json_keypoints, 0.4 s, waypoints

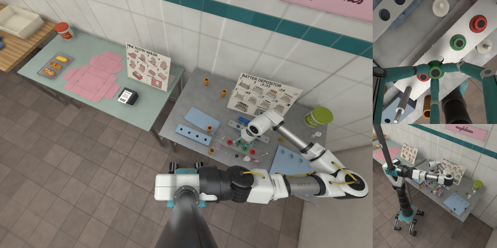R 275 -355 153, -1 0 -100, -99 16 1, 19, tips 0 -16 198, 15 9 199, -13 7 199. Base. Head 0 69. Camera 33 -12 1095, 36 1 -93, 0 -100 -1
{"arm": {"points": [276.6, -354.6, 272.6, 294.2, -357.7, 152.4, 255.5, -351.4, 152.9], "thumb": [0.0, -15.8, 198.4], "index": [14.9, 9.2, 198.7], "middle": [-12.8, 7.2, 198.6]}, "base": [0.0, 0.0, 0.000], "head": [0.000, 1.198]}

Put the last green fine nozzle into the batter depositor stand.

{"arm": {"points": [268.7, -360.5, 265.2, 277.2, -362.3, 144.9, 253.0, -358.3, 145.6], "thumb": [0.0, -1.8, 194.4], "index": [-4.7, -4.0, 190.7], "middle": [6.2, -1.8, 191.6]}}
